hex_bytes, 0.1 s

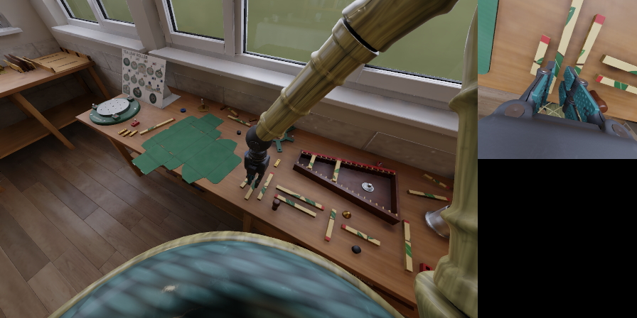R 66 596 400, 1 100 -1, 88 -1 -48, 18. Base. Head 15 49. Camera 1393, 0 76 65, 100 0 0

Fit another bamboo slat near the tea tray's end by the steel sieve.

7F77FD84A800800800D63800800800800800
